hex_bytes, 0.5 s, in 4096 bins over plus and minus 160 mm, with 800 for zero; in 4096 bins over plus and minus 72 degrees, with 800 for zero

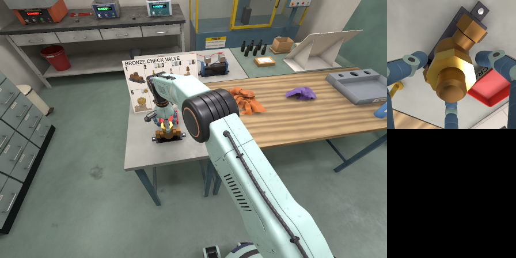R -134 635 540, 0 100 -1, -28 1 96, 67, tips 0 -42 146, 36 21 147, -36 21 147. Camera 1534, 0 77 63, 100 0 0

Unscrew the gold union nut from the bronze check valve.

7FF80980B8008007B5BC28009177C56C473679493E74B795
